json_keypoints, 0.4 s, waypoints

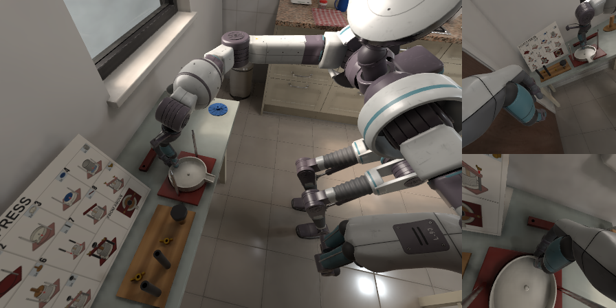R 809 138 41, -25 19 -95, 80 -51 -31, 2, tips 21 46 153, 29 68 154, 5 69 154. L 385 543 331, 0 0 -100, -100 0 0, 28, tips 21 -34 153, 30 -82 155, 6 -82 154. Base. Camera 587 640 715, -1 -64 -77, -100 -2 2
{"right": {"points": [839.5, 115.1, 155.1, 800.3, 143.3, 44.7, 817.9, 132.0, 37.7], "thumb": [20.5, 45.9, 153.2], "index": [29.2, 68.0, 154.4], "middle": [5.3, 68.9, 153.8]}, "left": {"points": [385.5, 542.9, 451.2, 361.4, 542.9, 331.2, 409.6, 542.9, 331.2], "thumb": [21.5, -33.5, 152.9], "index": [29.6, -81.9, 154.6], "middle": [5.8, -82.5, 154.3]}, "base": [0.0, 0.0, 0.000]}

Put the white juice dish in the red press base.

{"right": {"points": [839.7, 114.9, 154.9, 793.1, 147.7, 47.4, 825.2, 127.2, 34.7], "thumb": [21.5, 37.7, 152.9], "index": [29.2, 79.4, 154.3], "middle": [5.3, 76.5, 153.9]}, "left": {"points": [385.5, 542.9, 451.3, 361.4, 542.9, 331.3, 409.6, 542.9, 331.3], "thumb": [21.7, -34.2, 153.1], "index": [29.6, -82.1, 154.6], "middle": [6.0, -81.9, 154.1]}, "base": [0.2, 0.2, 0.000]}
